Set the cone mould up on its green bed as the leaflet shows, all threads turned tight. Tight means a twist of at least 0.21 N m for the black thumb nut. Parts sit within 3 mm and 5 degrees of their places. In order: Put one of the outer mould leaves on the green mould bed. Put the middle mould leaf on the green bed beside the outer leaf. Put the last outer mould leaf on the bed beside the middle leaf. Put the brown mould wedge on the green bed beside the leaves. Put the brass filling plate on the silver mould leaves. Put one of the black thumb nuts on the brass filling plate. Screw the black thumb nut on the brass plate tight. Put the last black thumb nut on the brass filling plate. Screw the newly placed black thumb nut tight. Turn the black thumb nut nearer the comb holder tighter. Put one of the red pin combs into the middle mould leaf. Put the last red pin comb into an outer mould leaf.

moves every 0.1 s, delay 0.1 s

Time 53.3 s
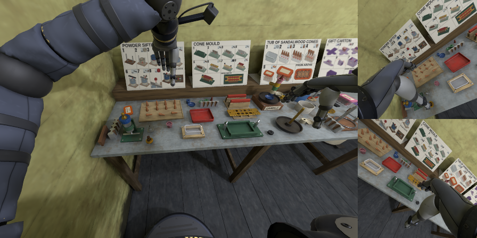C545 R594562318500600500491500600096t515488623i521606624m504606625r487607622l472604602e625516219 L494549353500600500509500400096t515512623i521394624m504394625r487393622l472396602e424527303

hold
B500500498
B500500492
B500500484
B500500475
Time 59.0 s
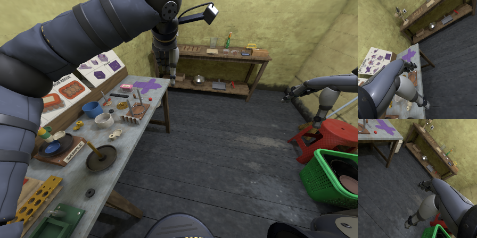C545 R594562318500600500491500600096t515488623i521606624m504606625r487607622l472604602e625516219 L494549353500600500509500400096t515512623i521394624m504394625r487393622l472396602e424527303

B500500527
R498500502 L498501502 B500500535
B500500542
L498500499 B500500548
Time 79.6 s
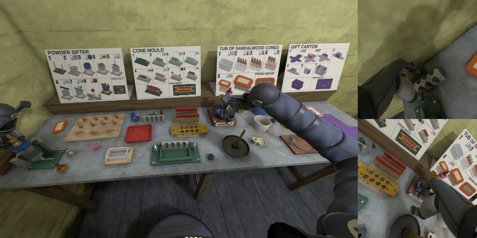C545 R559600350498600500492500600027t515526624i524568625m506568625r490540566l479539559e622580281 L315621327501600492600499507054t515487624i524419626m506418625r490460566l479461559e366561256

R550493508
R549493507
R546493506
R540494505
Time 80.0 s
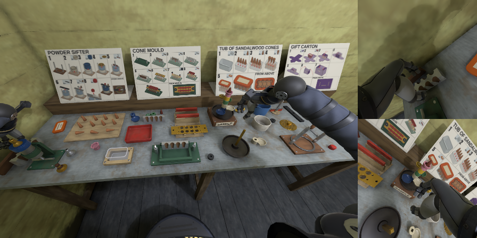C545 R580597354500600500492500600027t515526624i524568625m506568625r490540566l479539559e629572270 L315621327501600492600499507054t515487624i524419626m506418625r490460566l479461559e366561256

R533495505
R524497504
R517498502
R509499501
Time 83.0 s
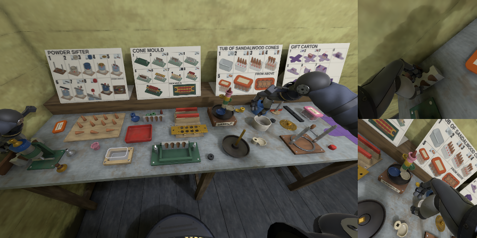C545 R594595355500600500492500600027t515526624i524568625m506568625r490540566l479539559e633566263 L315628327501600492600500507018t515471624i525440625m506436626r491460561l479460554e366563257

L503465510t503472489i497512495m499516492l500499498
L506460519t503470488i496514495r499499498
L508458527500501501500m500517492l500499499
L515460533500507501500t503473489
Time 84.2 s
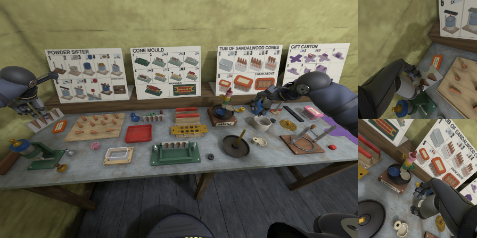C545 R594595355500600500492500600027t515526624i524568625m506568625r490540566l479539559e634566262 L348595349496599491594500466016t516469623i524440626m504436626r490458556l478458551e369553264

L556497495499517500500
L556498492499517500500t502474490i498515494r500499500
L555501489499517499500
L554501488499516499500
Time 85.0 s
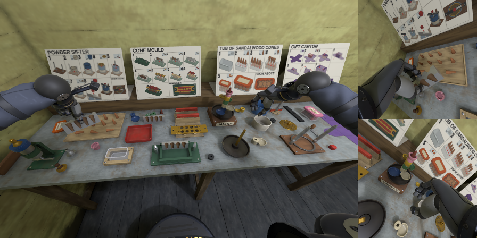C545 R594595355500600500492500600027t515526624i524568625m506568625r490540566l479539559e634565262 L394594342490599492566501425013t515468623i525440625m505440624r490457556l478458551e368553262

L555502487499517500500
L554501487499517500500e509497517
L554501488499517500500e510496519
L554501488499517501500e513498523
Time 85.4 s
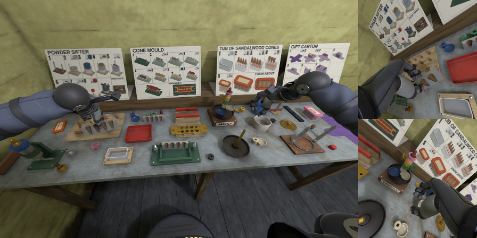C545 R594595355500600500492500600027t515526624i524568625m506568625r490540566l479539559e634565262 L418596337487599494545500411013t515468623i525440625m505440624r490457556l478458551e371553268

L554502487499517501500e516498525
L555501487500517500500
L554501487500516500500
L554501488500512500500
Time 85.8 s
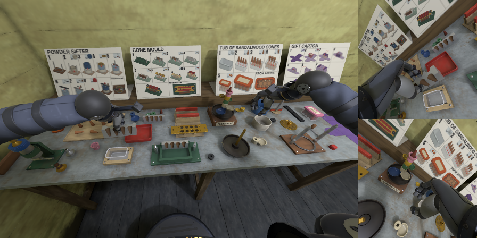C545 R594594355500600500492500600027t515526624i524568625m506568625r490540566l479539559e634565262 L441596331485599497521500402013t515468623i525440625m505440624r490457556l478458551e378551278

L554502488500508500500
L554503489
L555504490e549492537
L555506492e554480533
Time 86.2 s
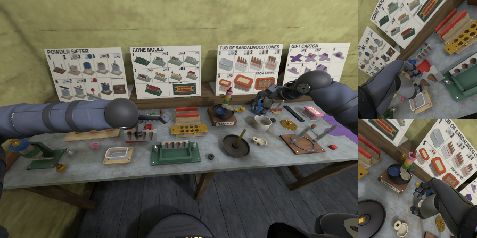C545 R594594355500600500492500600027t515526624i524568625m506568625r490540566l479539559e634565263 L464598326484599499508500400013t515468623i525440625m505440624r490457556l478458551e393551293

L553508493e555478527
L550514493e554490522
L546520494e551496518
L533528496i495518493m500514494e539503512
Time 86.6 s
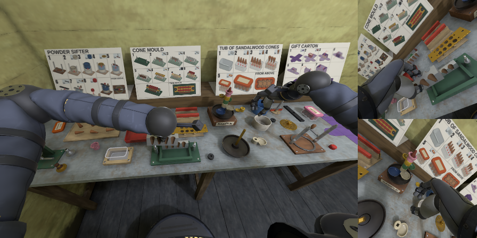C545 R594594355500600500492500600027t515526624i524568625m506568625r490540566l479539559e633565263 L486602323484599499508500400013t515468623i525440625m505440624r490457556l478458551e416545305

L520531498e525511507
L508529499
L502521500
L499511500
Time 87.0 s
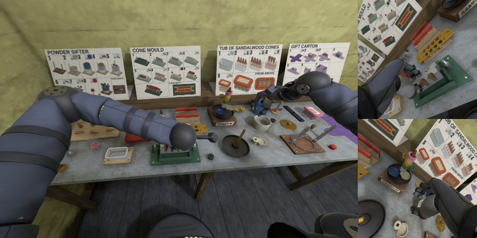C545 R594594355500600500492500600027t515526624i524568625m506568625r490540566l479539559e633565262 L497615322484599499508500400013t516468624i524439626m505440624r490457556l478458551e428549309

L500503499
hold
hold
hold
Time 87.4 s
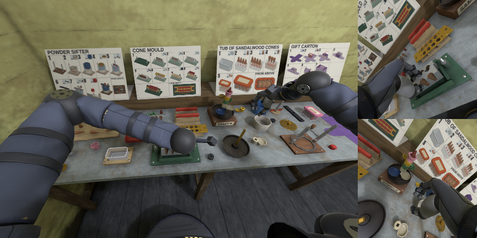C545 R594594355500600500492500600027t515526624i524568625m506568625r490540566l479539559e633565262 L497619322484599499508500400013t516468624i524439626m505440624r490457556l478458551e429551309

hold
hold
L499498500
hold
hold
L500499500
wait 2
L500499498501501500500
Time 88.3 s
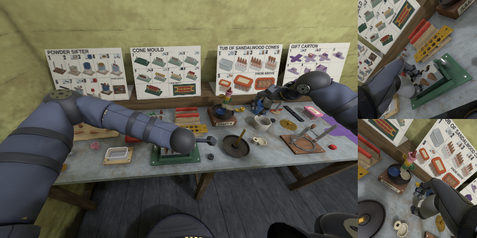C545 R594594355500600500492500600027t515526624i524568625m506568625r490540566l479539559e633565262 L497618322484599499508500400013t516468624i524439626m505440624r490457556l478458551e428551309

L500498497503502499500
L500498497505503499500t501473489
L500498497505504498500
L500498495505504498500
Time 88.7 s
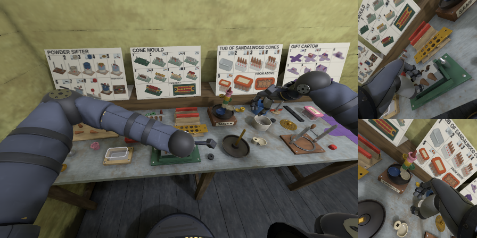C545 R594594355500600500492500600027t515526624i524568625m506568625r490540566l479539559e633565262 L497618321485599503506504400013t516468624i524439626m505440624r490457556l478458551e428551309

L500497495505503498500
L500498496504503498500
L500498498503502499500
L500499499502501500500
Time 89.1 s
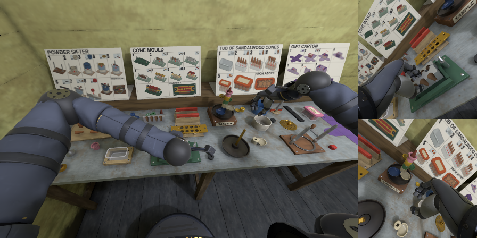C545 R594594355500600500492500600027t515526624i524568625m506568625r490540566l479539559e633565262 L497618320489599511501511401013t516468624i524439626m505440624r490457556l478458551e427550309

hold
hold
hold
hold
L500499499501500499500
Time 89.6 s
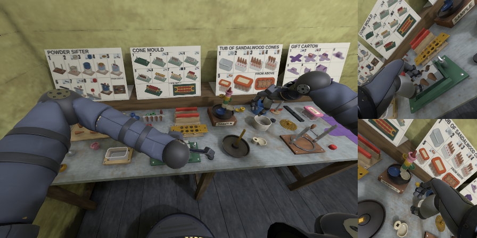C545 R594594355500600500492500600027t515526624i524568625m506568625r490540566l479539559e633565262 L497618320489599512500512401013t516468624i524439626m505440624r490457556l478458551e427550309

L500500499
L499503499t500473490i496520492
L500504499
L501504498
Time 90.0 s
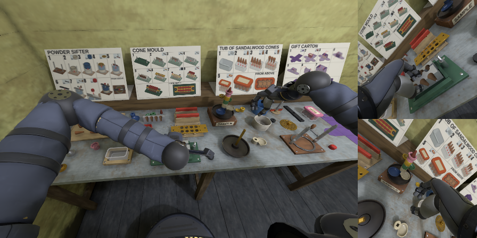C545 R594594355500600500492500600027t515526624i524568625m506568625r490540566l479539559e633565262 L497619320490599513500513401013t515468624i524440626m505440624r490457556l478458551e427551309

L502504498
L502504499
L501504499
L499504499500500498500
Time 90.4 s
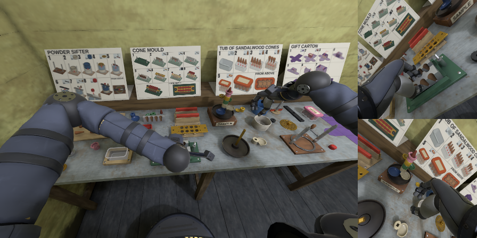C545 R594594355500600500492500600027t515526624i524568625m506568625r490540566l479539559e633565262 L497622319490599513500513401013t515468624i524440626m505440625r490457556l478458551e428553309

L498504499500500496500
L497503499500500495500
L497503499501500495500
L498502499
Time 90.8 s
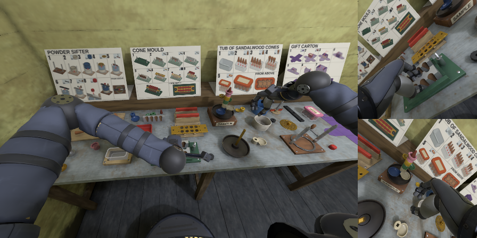C545 R594594355500600500492500600027t515526624i524568625m506568625r490540566l479539559e633565262 L497624319495599513501513401013t515468624i524440626m505440625r490457556l478458551e425554309

L499501500
hold
hold
hold
L500499500
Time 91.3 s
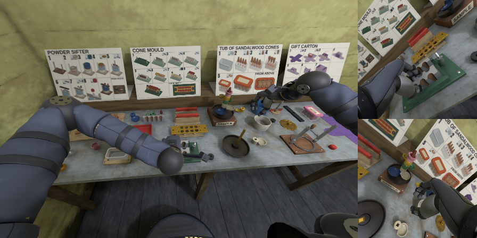C545 R594594356500600500492500600027t515526624i524568625m506568625r490540566l479539559e633565263 L497624319497599514501514401013t515468624i524440626m505440625r490457556l478458551e424555308

hold
hold
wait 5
L500500500t500480493i497515495m501510496
Lt500494499i499504499m501503499
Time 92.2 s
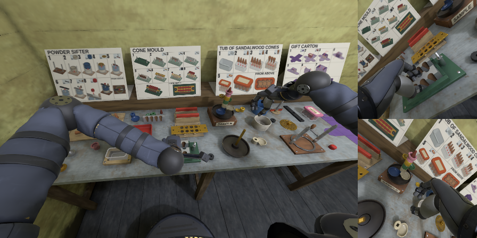C545 R594594355500600500492500600027t515526624i524568625m506568625r490540566l479539559e633565263 L497624319497599514501514401013t515468624i524440626m505440625r490457556l478458551e424555308

L499501499t500501500i500499500m500499500
Lt500502500i500498500m500498500
Lt500503500i499497500m499497500
Lt500504500i499495500m500496500
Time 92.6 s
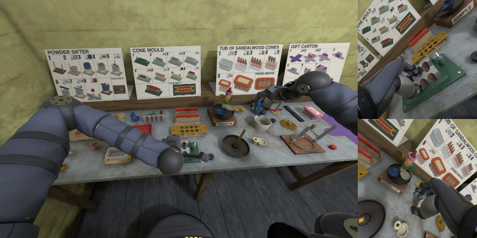C545 R594594356500600500492500600027t515526624i524568625m506568625r490540566l479539559e633565263 L497624319497599514501514401017t515470624i525438626m505438625r490457556l478458551e424555308

Lt500510500i500487499m501487500r500500503l500501501
Lt500508500i500486499m501485500r500501504l501502505
Li499488498m502486500r500502507l500502504
Li498494499m502491500l500501503
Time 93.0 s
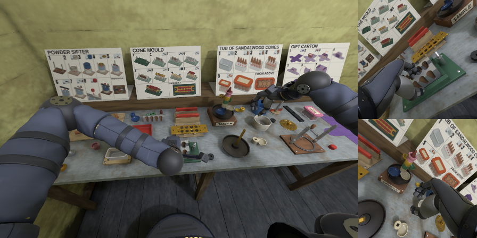C545 R594594356500600500492500600027t515526624i524568625m506568625r490540566l479539559e633565263 L496624319497599514501514401036t515478625i525427625m505428625r490457559l478460552e424555308

Lm503495500r499500503l501502503
Li498501500r500500502l501501503
L500498500501499499500i498503500m503499501r500500502
L500497500503496498500i497504500m503500501
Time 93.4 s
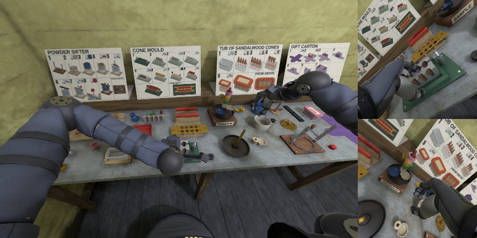C545 R594594355500600500492500600027t515526624i524568625m506568625r490540566l479539559e634565263 L496625319497599514501514401044t515480624i525420625m505421625r490459564l479462557e424555308

L500497499506494498500i497505500m503501501r500501501l500500501
L500497498511496499500i497506500m503501500r500501501
L500497498514499500500i497506500m503501500l500500501
L500496500514500501500i497506500m503501500l500499501
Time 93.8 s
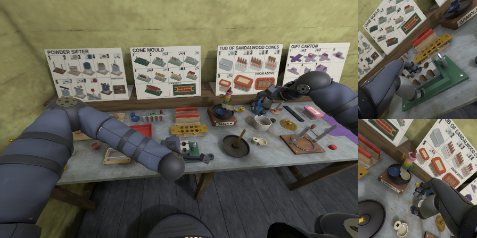C545 R594594355500600500492500600027t515526624i524568625m506568625r490540566l479539559e633565262 L496624319498598522507522403042t515480624i525423625m506423625r490460566l479462558e427557309

L500497501512500501500i497506500m503501500
L500497503510500501500
L500498506507500500500
L500498509504500500500
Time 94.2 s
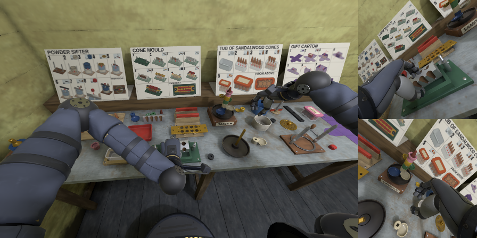C545 R594594355500600500492500600027t515526624i524568625m506568625r490540566l479539559e633565262 L496623320497592539507539408038t515480624i524428626m506427625r490460566l479461559e432558310

L499498510m503496501
L499498511i497501499m504495501
L499499510i497500499m504494501
L499500507i497498500m504493502
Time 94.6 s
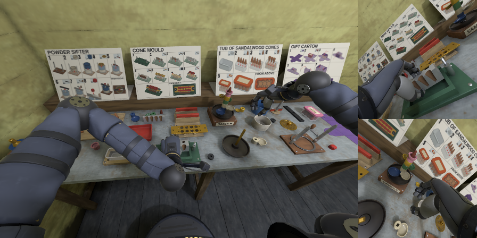C545 R594594356500600500492500600027t515526624i524568625m506568625r490540566l479539559e633565263 L496622324497591542507542409035t515480624i524430625m506429624r490460566l479461559e432556310

L499500505m503492502
Li497497500m503491502
Li497497500
Lm503491502
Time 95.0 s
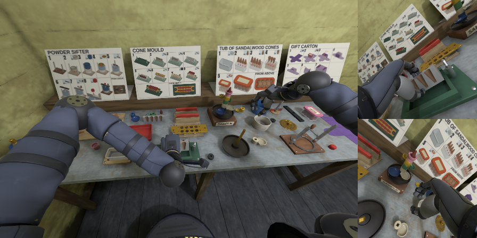C545 R594594356500600500492500600027t515526624i524568625m506568625r490540566l479539559e633565263 L496622326497591542507542409037t515480624i524429625m507428625r490460566l479461559e431556310

Li497497501
hold
Lm502493501
hold
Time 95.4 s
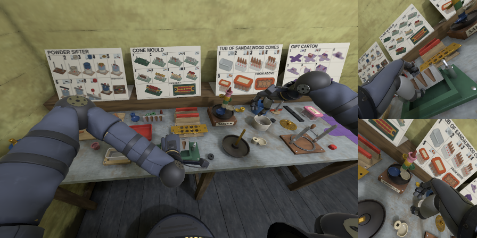C545 R594594356500600500492500600027t515526624i524568625m506568625r490540566l479539559e633565263 L496622326497591542507542410039t515480624i524427626m507425626r490460566l479461559e431556310

hold
L499500500501500500500
L499500499
L499500497500501500500
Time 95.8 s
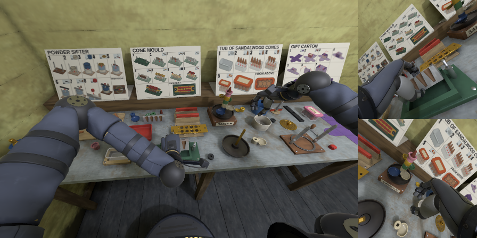C545 R594594356500600500492500600027t515526624i524568625m506568625r490540566l479539559e633565263 L496622326497591542507542410040t515480624i523426626m506424626r490460566l479461559e431556310

L499500495499501500500i498500499m502496500
L499500494498500500500m502497500
L500501494i498501499
L500501496498500500500m502498501
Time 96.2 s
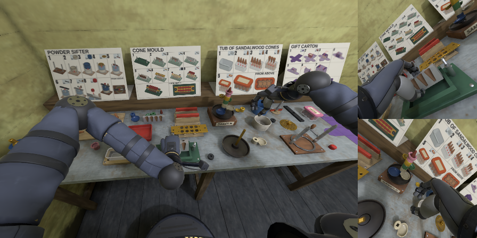C545 R594594355500600500492500600027t515526624i524568625m506568625r490540566l479539559e633565263 L496622324497591541506541409041t515480624i523425625m506423626r490460566l479461559e431556310

L500501497i498502500
L500500498499500500500m501501500
L500501498i501501500m499505499
Li502500500m498505499
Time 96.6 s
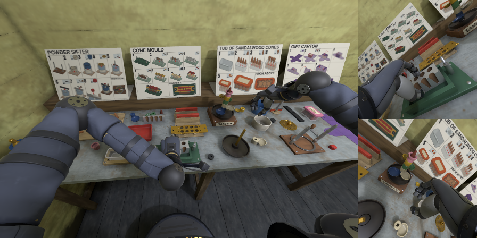C545 R594594356500600500492500600027t515526624i524568625m506568625r490540566l479539559e633565263 L496623323497592539506540408041t515480624i522426625m508421626r490460566l479461559e431556310

hold
hold
hold
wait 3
L500493500t500502500i500498500m500498500
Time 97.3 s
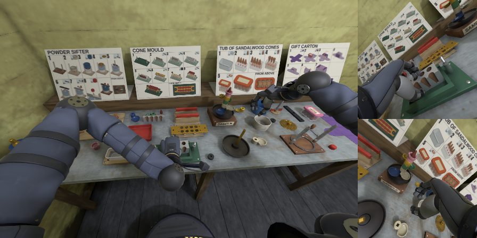C545 R594594355500600500492500600027t515526624i524568625m506568625r490540566l479539559e633565263 L496623323497592539506539408039t515480624i523427625m506426625r490460566l479461559e431557310

L499486501
L497478504
L493474510499500500500
L486477522496500500500e474473492
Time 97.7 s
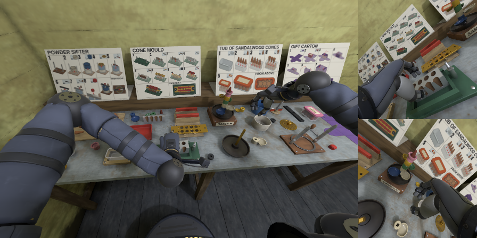C545 R594594355500600500492500600027t515526624i524568625m506568625r490540566l479539559e633565263 L495616324497592539506539408042t515482624i523425625m506424625r490460566l479461559e429553309

L479483533493500500500e464467488
L474489540491500499500e461473484
L472495543490500499500
L472499545490501499500
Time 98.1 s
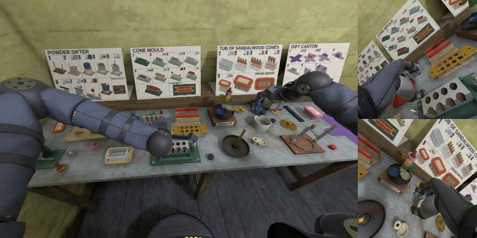C545 R594594355500600500492500600027t515526624i524568625m506568625r490540566l479539559e633565263 L486610338498596529507529404043t515482624i523425625m506424625r490460566l479461559e416541305

L472498545491501499500
L472499544491500499500e480502490
L472499544491500499500e485505493
L472500545491500499500
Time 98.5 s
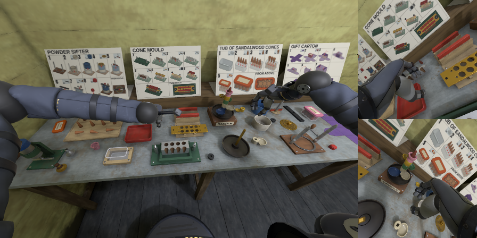C545 R594594356500600500492500600027t515526624i524568625m506568625r490540566l479539559e633565263 L474610357499599514506515401043t515482624i523425625m506424625r490460566l479461559e405539299

L472501545491500499500
L474504542492501499500
L477509537494501500500
L483516527
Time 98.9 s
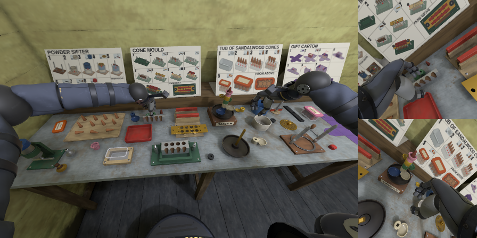C545 R594594355500600500492500600027t515526624i524568625m506568625r490540566l479539559e633565262 L463611375500600501506501400043t515482624i523425625m506424625r490460566l479461559e403542299

L489522517
L494521508
L498517502
L500509500
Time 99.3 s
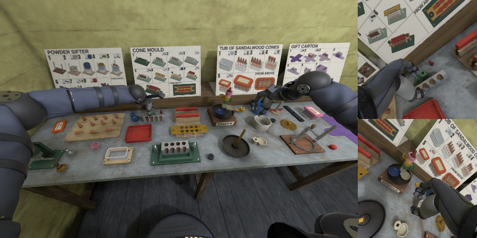C545 R594594355500600500492500600027t515526624i524568625m506568625r490540566l479539559e634565262 L459619382500600500505500400043t515482624i523425625m506424625r490460566l479461559e406547301

L500503500
hold
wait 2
L500505500t500494500i500504500m500505500
L500510500499500499500
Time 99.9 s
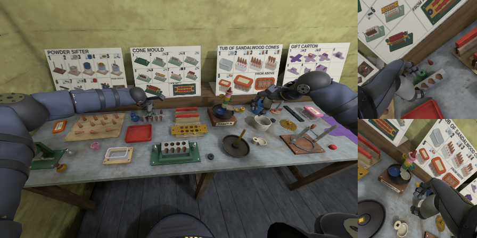C545 R594594355500600500492500600027t515526624i524568625m506568625r490540566l479539559e633565263 L459621382500600500505500400043t515482624i523425625m506424625r490460566l479461559e406548302

L500513500i500504500m500505500
L500513500t500496500i500504500m500505500
L500511500t500496500i500504500m500505500
L500508500t500496500i500504500m500505500
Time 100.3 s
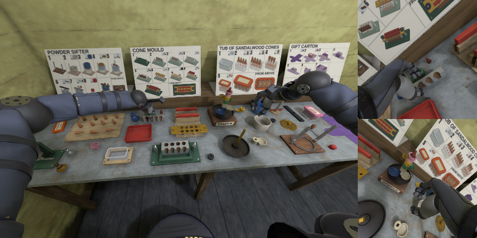C545 R594594355500600500492500600027t515526624i524568625m506568625r490540566l479539559e634565262 L459626382501600499505499400031t515476624i523430625m506430625r490460566l479461559e407551302

Lt500495500i500504500m500505500
L500501500t500495500i500504500m500505500
Lt500496500i500504500m500505500
Lt500495500i500504500m500505500
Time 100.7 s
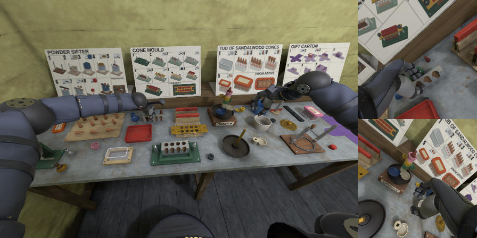C545 R594594355500600500492500600027t515526624i524568625m506568625r490540566l479539559e633565263 L459628382500600499505499400020t515470625i523435625m506437625r490460566l479461559e407552302

Lt500495500i500504500m500505500
Lt500495500i500504500m500506500
Lt500495500i500504500m500500499
Lt500495500i500505500
